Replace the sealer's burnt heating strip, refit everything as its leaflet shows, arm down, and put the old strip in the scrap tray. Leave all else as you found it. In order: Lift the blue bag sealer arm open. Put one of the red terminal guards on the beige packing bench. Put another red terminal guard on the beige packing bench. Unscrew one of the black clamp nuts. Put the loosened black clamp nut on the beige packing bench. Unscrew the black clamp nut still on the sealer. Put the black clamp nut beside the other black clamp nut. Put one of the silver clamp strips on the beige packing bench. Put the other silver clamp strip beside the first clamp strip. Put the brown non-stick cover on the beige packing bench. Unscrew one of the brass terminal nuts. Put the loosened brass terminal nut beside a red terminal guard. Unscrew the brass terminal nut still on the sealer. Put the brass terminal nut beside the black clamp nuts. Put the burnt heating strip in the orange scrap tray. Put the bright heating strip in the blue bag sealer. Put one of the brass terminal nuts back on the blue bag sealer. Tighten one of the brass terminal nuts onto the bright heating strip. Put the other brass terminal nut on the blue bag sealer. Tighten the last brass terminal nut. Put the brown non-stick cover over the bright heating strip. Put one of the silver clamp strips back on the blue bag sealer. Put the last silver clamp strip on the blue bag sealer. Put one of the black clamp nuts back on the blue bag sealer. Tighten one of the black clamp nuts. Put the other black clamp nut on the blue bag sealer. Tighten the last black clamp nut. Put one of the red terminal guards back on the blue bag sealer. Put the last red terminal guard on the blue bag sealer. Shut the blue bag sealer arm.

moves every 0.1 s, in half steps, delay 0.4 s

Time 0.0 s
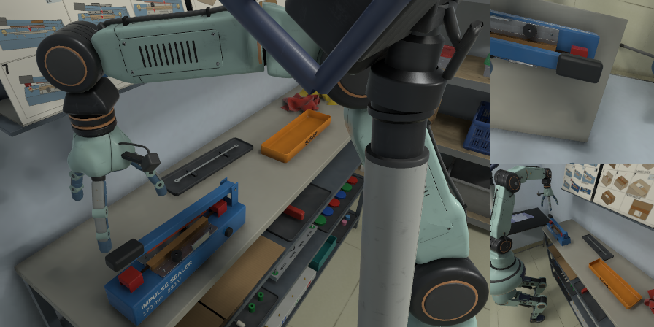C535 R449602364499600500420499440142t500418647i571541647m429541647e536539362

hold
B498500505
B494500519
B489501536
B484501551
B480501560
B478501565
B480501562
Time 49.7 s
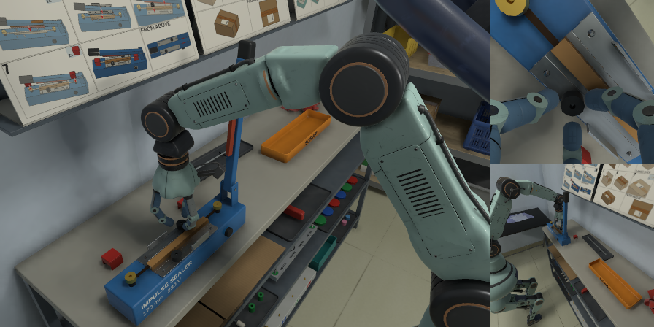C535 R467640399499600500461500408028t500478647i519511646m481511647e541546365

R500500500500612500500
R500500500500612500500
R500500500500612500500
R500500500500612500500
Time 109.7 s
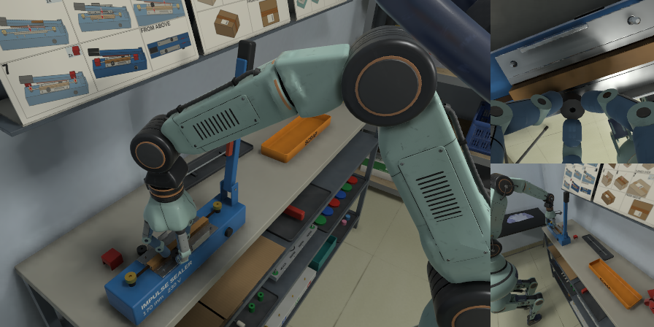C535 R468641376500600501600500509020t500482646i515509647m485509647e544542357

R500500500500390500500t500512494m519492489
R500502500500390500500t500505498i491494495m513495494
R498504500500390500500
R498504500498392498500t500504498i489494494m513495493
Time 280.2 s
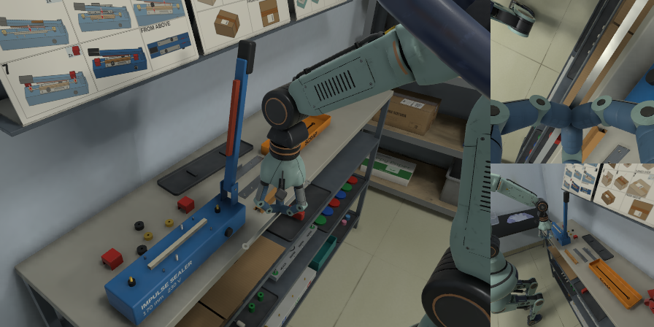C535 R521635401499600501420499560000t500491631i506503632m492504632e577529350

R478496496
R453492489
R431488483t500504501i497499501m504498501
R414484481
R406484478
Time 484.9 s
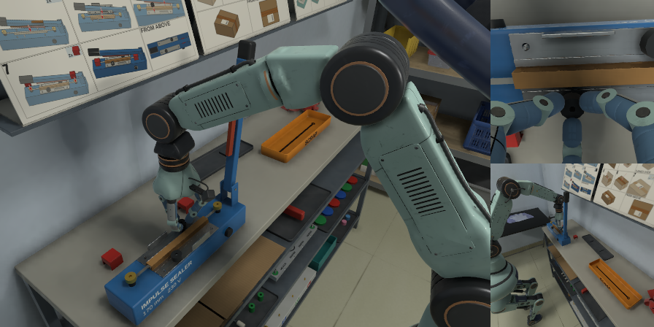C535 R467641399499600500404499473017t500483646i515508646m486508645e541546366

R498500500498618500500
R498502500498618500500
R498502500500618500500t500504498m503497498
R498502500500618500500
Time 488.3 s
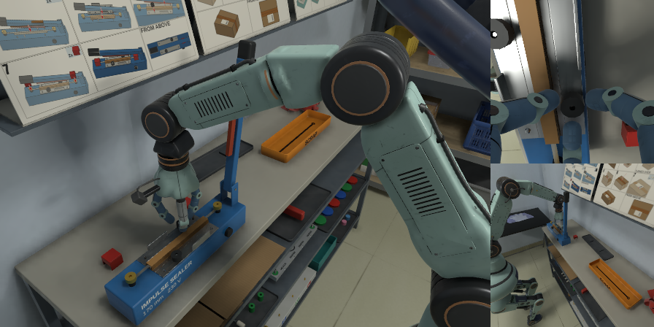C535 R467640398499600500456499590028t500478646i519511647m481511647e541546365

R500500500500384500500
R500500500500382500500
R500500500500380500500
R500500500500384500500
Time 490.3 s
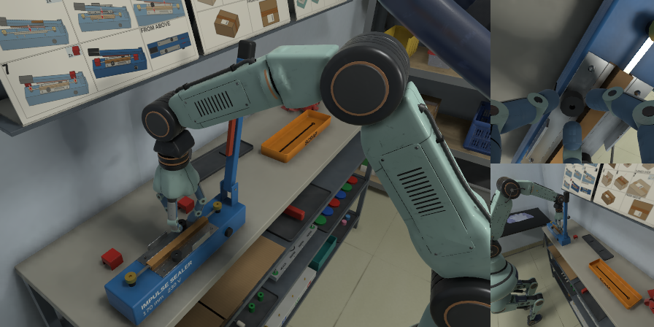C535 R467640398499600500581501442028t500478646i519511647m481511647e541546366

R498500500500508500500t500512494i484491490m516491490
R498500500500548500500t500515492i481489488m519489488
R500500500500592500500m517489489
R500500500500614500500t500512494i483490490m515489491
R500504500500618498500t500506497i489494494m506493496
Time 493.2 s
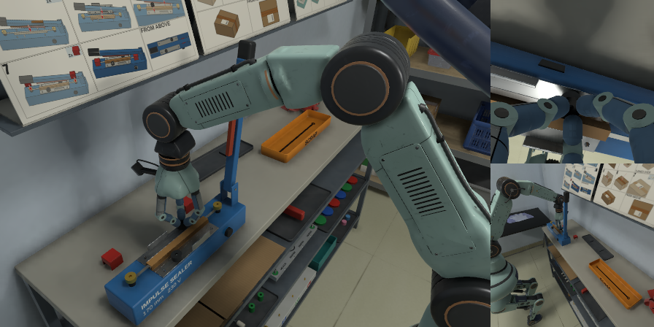C535 R468641399499600500581501559009t500488644i511507645m489507645e541546366

hold
hold
R496504500i486491491
R496500500t500504498i491494494m509494494
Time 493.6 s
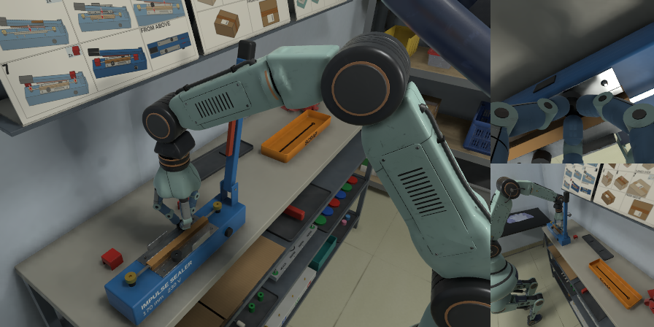C535 R468641398499600500600501490009t500488644i511507645m489507645e541546365

R496498500t500496501i500500499m500499499
R496496500500492500500t500490503i507504502m493503502
R498496500500450500500t500489503i509504502m491504502
R500500500500406500500i509504502m491505502
R500500500500386500500i504502501m496502501
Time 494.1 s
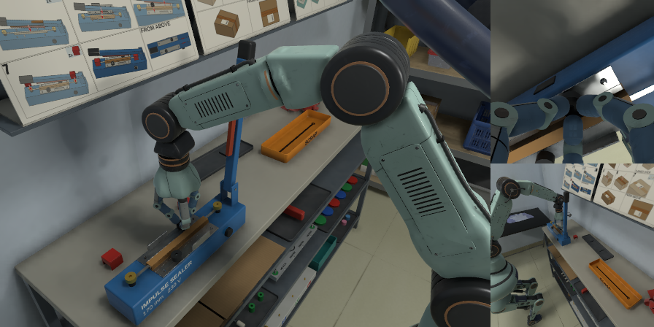C535 R468641398500600500599500488009t500488644i511507645m489507645e541546365

R500500500500382500500
R500500500498382500500
R500500500498382500500
R500500500500384502500
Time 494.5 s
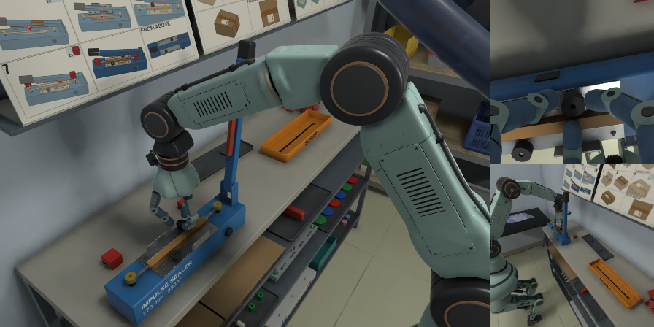C535 R467640398500600501597500524026t500478647i518510647m482510646e541546365

R500500500500382502500
R500500500500382500500
R500500500500382500500
R500500500500382500500
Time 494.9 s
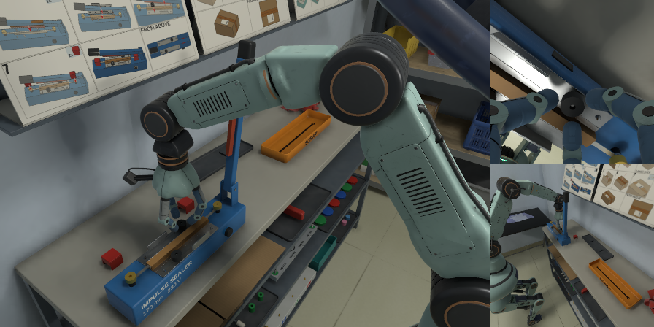C535 R467640398500600500533500595029t500478647i519511647m481511647e541546365

R500500500500382500500
R500500500500382500500
R500500500500382500500
R500500500500382500500
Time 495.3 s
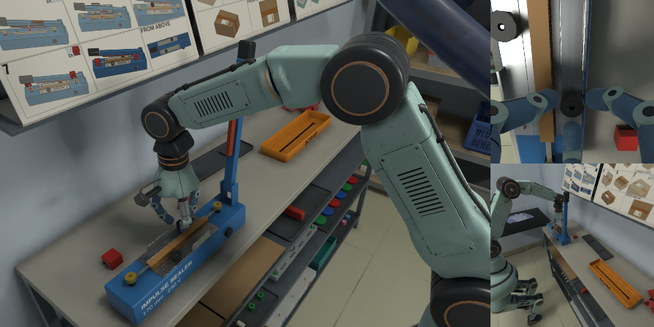C535 R467640398499600500447499585029t500478647i519511647m481511647e541546365

R500500500500382500500
R500500500500384500500
R500500500500384500500
R500500500500382500500
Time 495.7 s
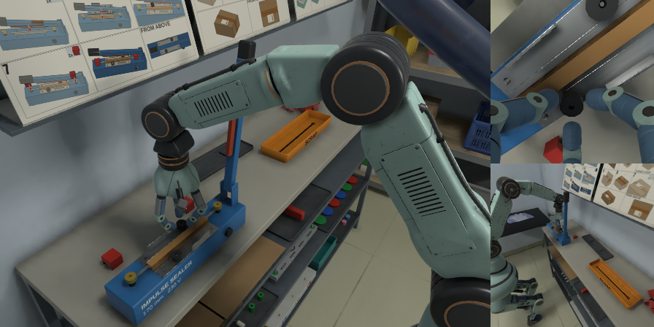C535 R467640398499600500401499512029t500478647i519511647m481511647e541546365

R500500500500382500500
R500500500500382500500
R500500500500382500500
R500502500500382500500
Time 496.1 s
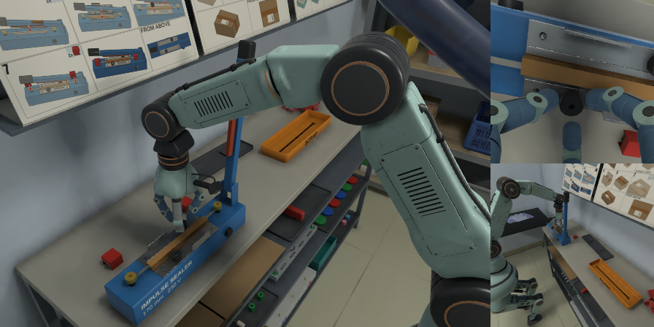C535 R467640398499600500428499431029t500478647i519511647m481511647e541546365

R500502500500384502500
R500500500500382502500
R500498500500390500500
R500500500500430500500
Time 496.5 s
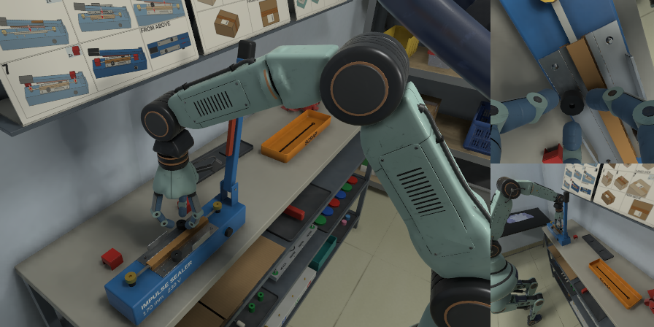C535 R467640398500600500509500400029t500478647i519511647m481511647e541546365

R500500500500476500500
hold
R500500500
Rt500505500i495497500m505498500
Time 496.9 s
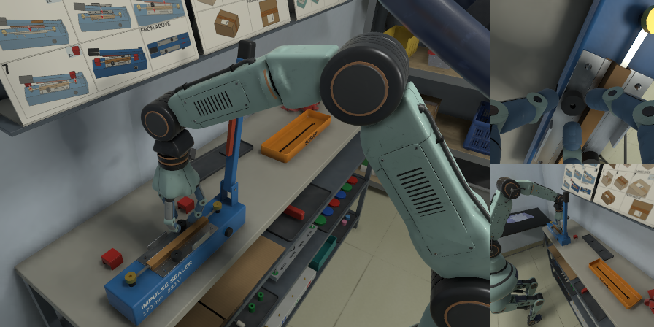C535 R467640398499600500579500438029t500478647i519511647m481511647e541546365

R500506500
R500508500t500505500i495497500m505497500
Rt500502499i497498499m502498499
R500502500t500506497i492495496m507495496
Rt500511495i486492492m513492492
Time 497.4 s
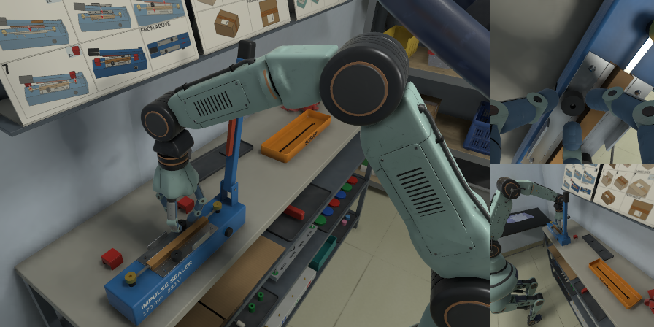C535 R467640398499600500581500442027t500478647i519511647m481511647e541546365

R500502500500508500500m513493493
R498502500500550500500t500506497i491495495m508496496
R498502500500594500500t500502499i495498498m503499499
R498506500500614500500t500499500i495498498m504498498
R498506500500618500500t500501500i494498497m505497498
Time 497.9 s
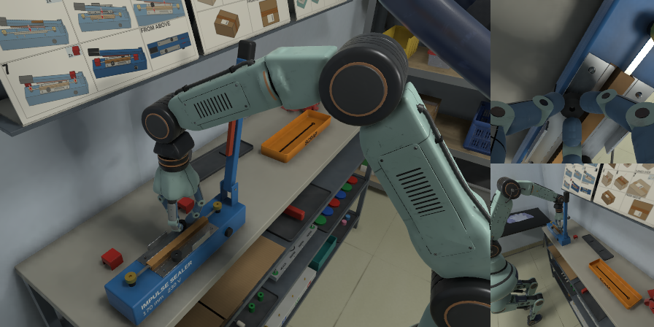C535 R467641398500600500581500442016t500484646i514508646m487508646e541547366

R498506500500618500500i493497497m506497497
R498504500500620500500t500502499i492497496m507496496
R500506500500620500500t500503499i490496496m508496496
R500506500500618500500t500504498i489496495m509495495
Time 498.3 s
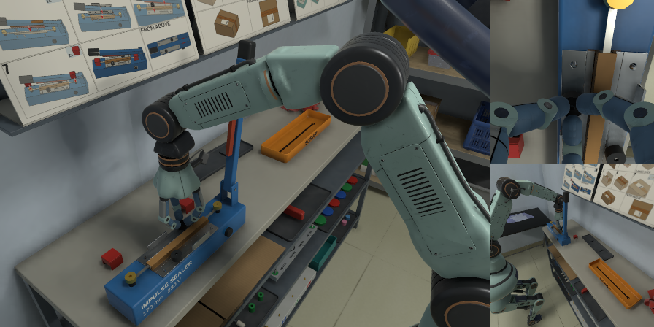C535 R467641398499600500536500407009t500488644i512506645m489506644e541546366

R500506500498620500500t500505498i488495494m510495494
R500506502498618500500t500506497i488494493m511494493
R500506502500620498500t500507497i487494493m512494493
R500506500500620498500t500507496i486493492m513493492
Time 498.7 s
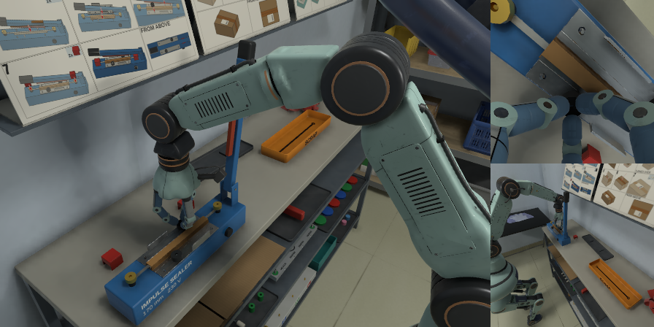C535 R467641398499600500451500413009t500488644i512505645m489506644e541546365

R500506500500618500500t500508496i485493491m514492491
R500506500500618500500
R500506500500620500500
R500506500500618500500
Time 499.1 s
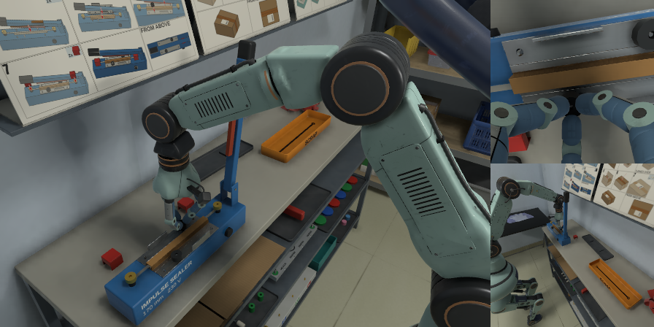C535 R467641398499600501401499484009t500488644i512505645m489506645e541546365

R500506500500618500500
R500506498498618500500
R500506498500618500500
R500506498500620500500
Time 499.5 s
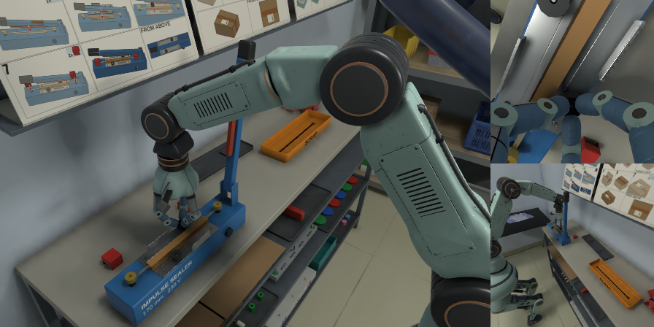C535 R467641398499600501425499566009t500488644i511506645m488506645e541546365

R500504498500620500500
R500504498500620500500
R498506498500620500500
R498506498500618500500
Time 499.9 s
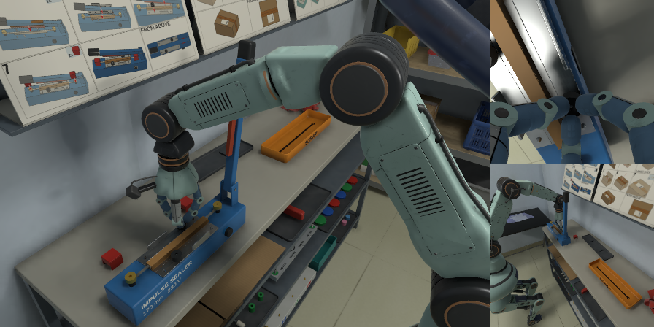C535 R467641399499600500504500600009t500488644i511506645m488506645e541546366

R498504498500620500500
R498504498500610500500
R498504498500570500500
hold
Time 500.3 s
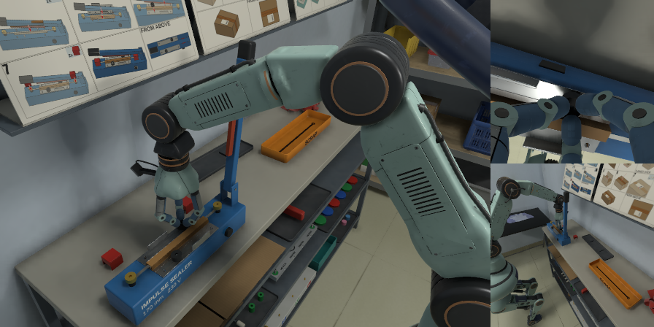C535 R467641399499600501580500560009t500489644i511506645m488506645e541546366

hold
hold
R498502500t500507496i487493492m513493492
R498500500t500500499i495498497m505498497
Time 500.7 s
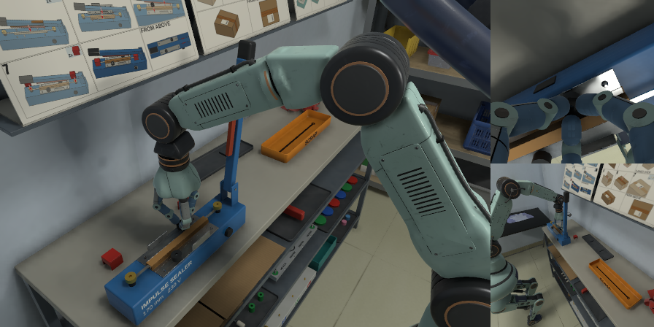C535 R467641398499600500600501490009t500489644i512506645m488506645e541546365

R498498500t500492502i504503501m496503501
R498496500500492500500t500490503i507505502m492505502
R498496500500452500500t500490503i509506502m491506502
R500498500500408500500i506504502m494504502
R500500500500388500500
R500500500498384500500
R500500500498382500500
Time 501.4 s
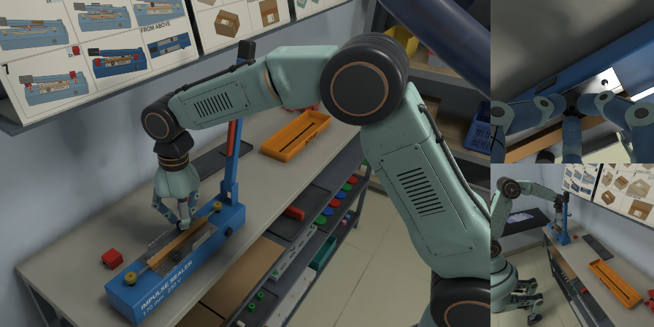C535 R467640398500600500600500491016t500483645i514508645m486508645e541546365

R500500500500382502500m501499500
R500500500500382502500
R500500500500384500500
R500500500500382500500
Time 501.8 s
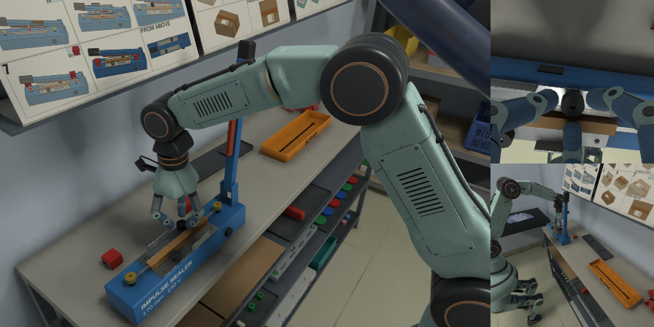C535 R467640398500600500577500563029t500478647i520511647m480512647e541546365

R500500500500382500500i499499499
R500500500500382500500
R500500500500382500500
R500500500500382500500
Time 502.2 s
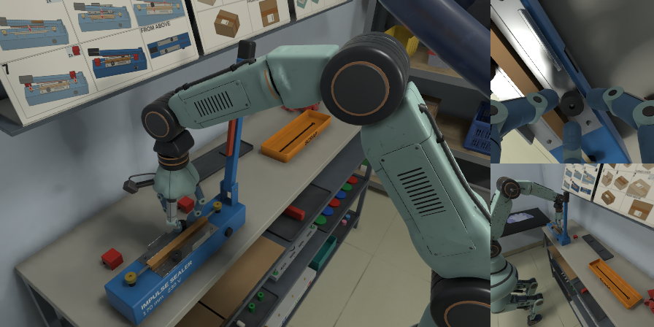C535 R467640398499600500500500600029t500477647i520512647m481511647e541546365

R500500500500382500500
R500500500500382500500
R500500500500382500500
R500500500500384500500
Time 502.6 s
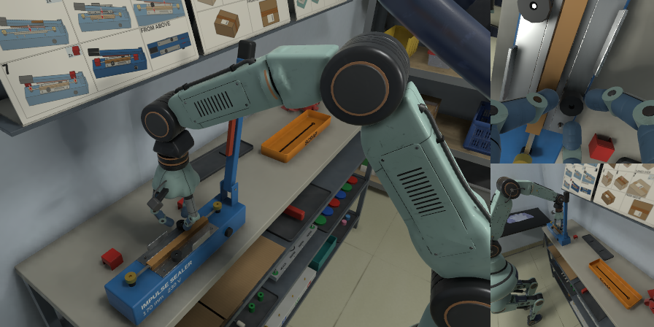C535 R467640398499600500422499563028t500477647i519511646m481511647e541546365

R500500500500382500500
R500500500500382500500
R500500500500384500500
R500500500500382500500
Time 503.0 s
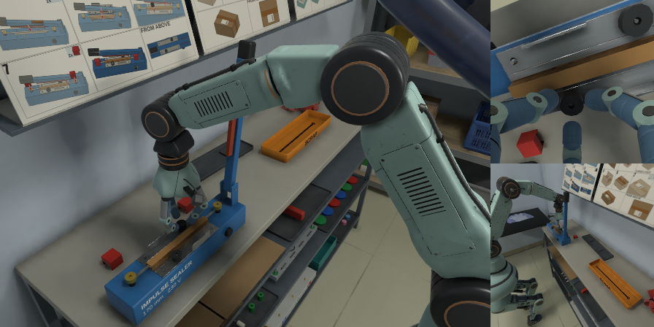C535 R467640398499600500402499479028t500477647i519511646m481511647e541546365

R500500500500382500500
R500500500500382500500
R500500500500382502500
R500500498500382502500
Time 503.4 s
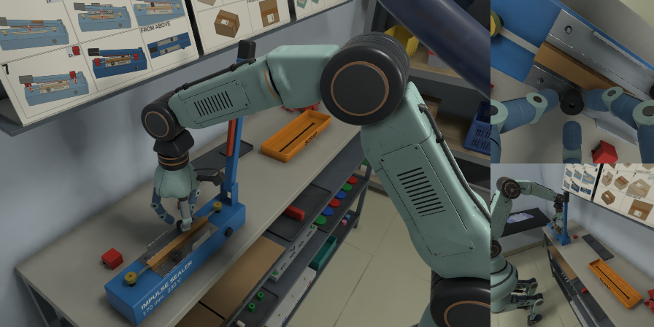C535 R467640398499600500454500411028t500477647i519511646m481511647e541546365

R500500500500390500500
R500500500500432500500
R500500500500476500500
hold
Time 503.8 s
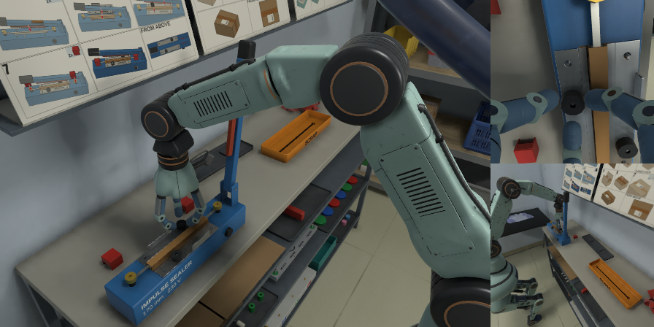C535 R467640398499600500541500409028t500477647i519511646m481511647e541546366

hold
R500506500t500505500i496498500m505497500
R500510500
Rt500505500m505497500
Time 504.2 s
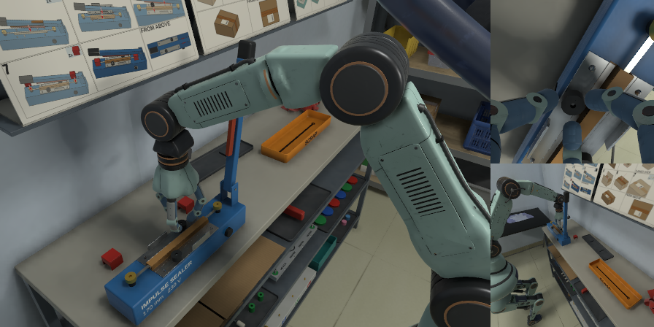C535 R467640398499600500581500442028t500477647i519511646m481511647e541546365

R500502500m501499499
Rt500504498i495497498m506497497
R500500500500508500500t500508496i490494495m511494494
R500500500500550500500t500510495i487493493m514492493
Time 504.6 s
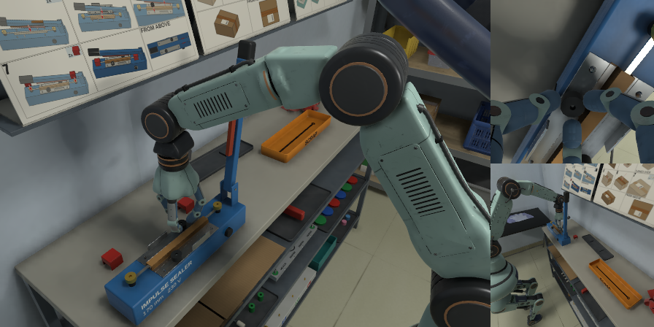C535 R467641398499600500581500442022t500481647i517509646m484509647e541547366

R500500500500594500500
R500502500500612500500t500504498i494497497m506497497
R500504500500618500500t500501500m504498498
R500504502500618498500t500501500i495498498m505498498
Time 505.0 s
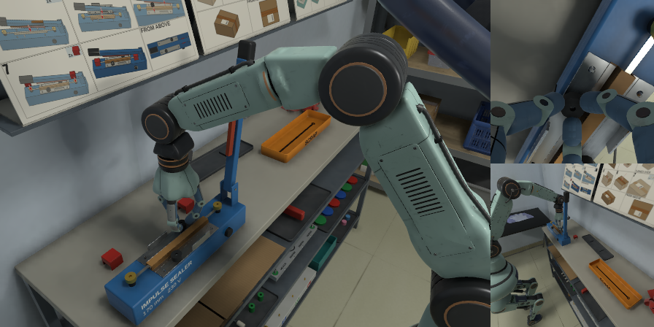C535 R467641398499600500577500436016t500484646i515508646m487508646e541547366

R500504502500618498500t500502500i494498498m506497497
R500506500500618500500t500503499i493497497m507496496
R502506500500618500500i491496496m508495496
R502506500498618500500t500504498i490496495m509495495
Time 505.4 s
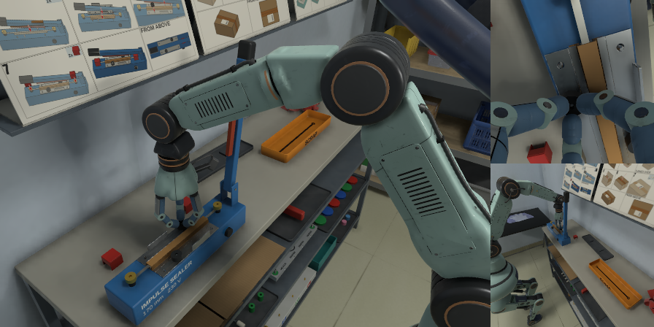C535 R467641398499600500504500400009t500488644i513506645m490506645e541546365

R500506500498618500500t500505498i489495495m510494494
R500506498498618498500t500506497i488495494m511493493
R500506498500618498500t500507497i487494493m512493493
R500506498500618500500t500508496i487494492m513492492
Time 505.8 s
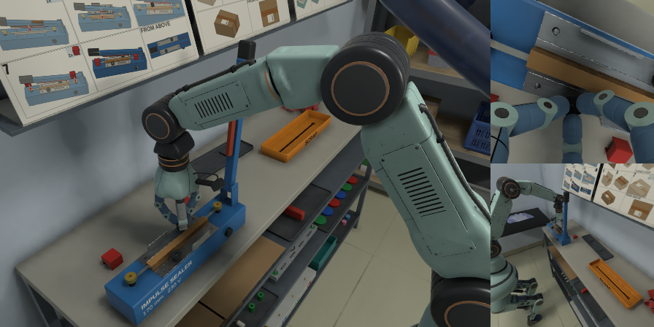C535 R467641398499600501425499434009t500488644i512506645m490506645e541546365

R500506498500618500500i486493492m514492491
R500506498498618500500t500509495i485492491m515491490
R500506498498616500500
R500506498500618500500
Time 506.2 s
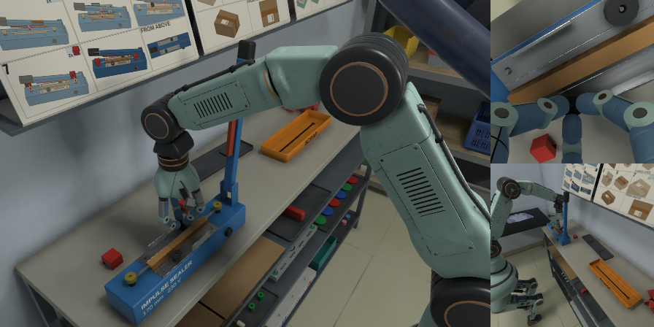C535 R467641399499600501402499517009t500488644i512506645m490506645e541546365

R498506498500618500500
R498506498500618500500
R498506498500618500500
R498506498500618500500
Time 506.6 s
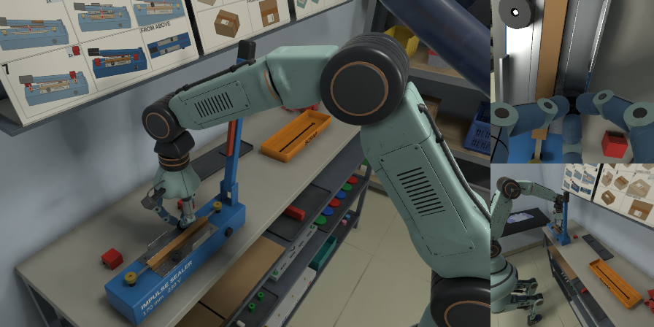C535 R467641399499600500451499587009t500488644i512506645m490506645e541546366

R498506498500618500500
R498506498498618500500
R496506500498618500500
R496506500500618500500
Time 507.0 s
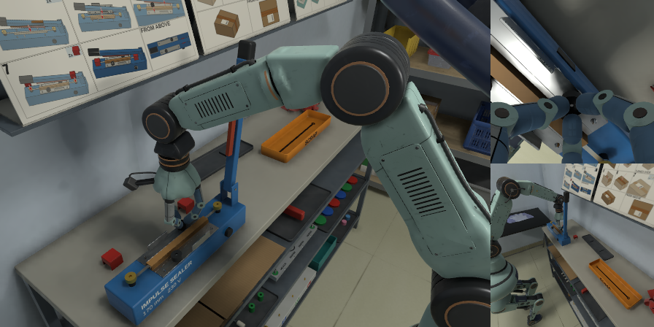C535 R467641399499600501537500593009t500488644i512506645m490506645e541546365

R498506500500610500500
R498506500500568500500
R498506500500524500500
hold
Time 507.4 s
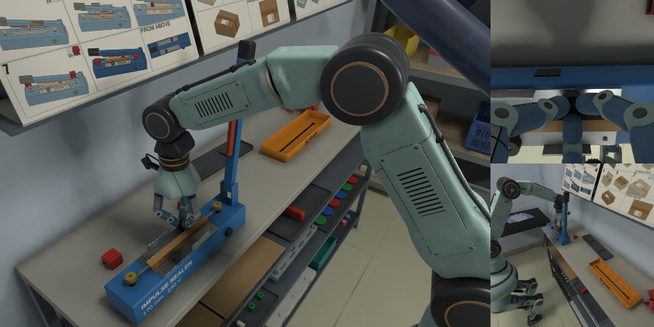C535 R467641398499600500595501530009t500488644i512506645m490506645e541546366

hold
R498502500m515491490
R498500500t500504498i489496494m510494494
R498498500500500500500t500496501i499501499m499500499
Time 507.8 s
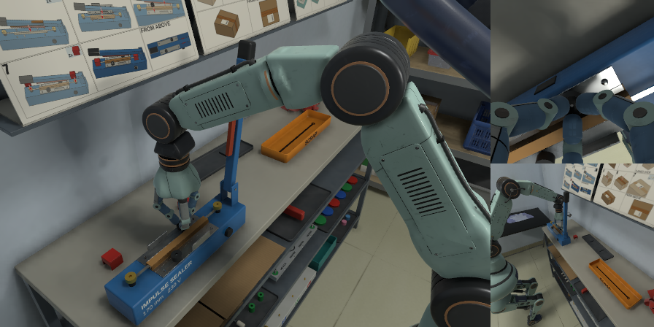C535 R467641398499600500599501488009t500488644i512505645m490506645e541546365

R498494500500492500500t500490502i506505501m492504501
R498494500500452500500t500489503i507506502m490505502
R500498500500408500500i507505502m491505502
R500502500500386500500t500497501m496503501
R500500500500384500500i501501500m499501500
R500500500500384500500
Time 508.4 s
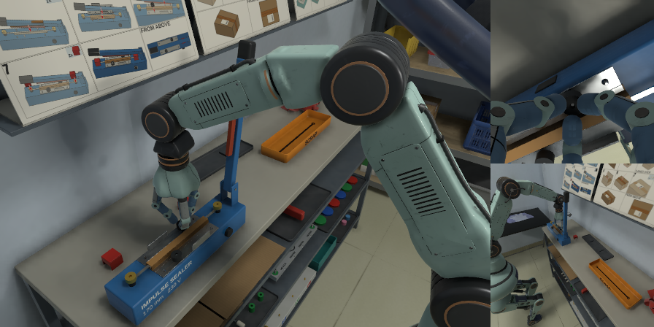C535 R467640398499600500600501495016t500483645i514508645m487507645e541546365

R500500500500384500500
R500500500500386500500
R500500500500384500500
R500500500500386500500
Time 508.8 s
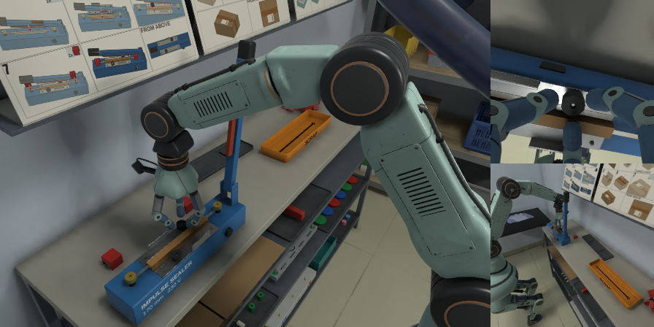C535 R467640398499600500570500571029t500478647i519511647m481511646e541546365

R500500502498386500500
R500500502498384500500
R500500500500384500500
R500500498500384500500
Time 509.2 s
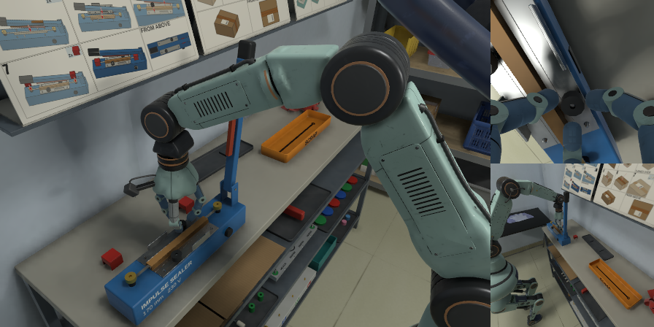C535 R467640398499600501491499600028t500478647i519511646m481511646e541546365

R500500500500384500500
R500500500500384500500
R500500500500386500500
R500500500500384500500
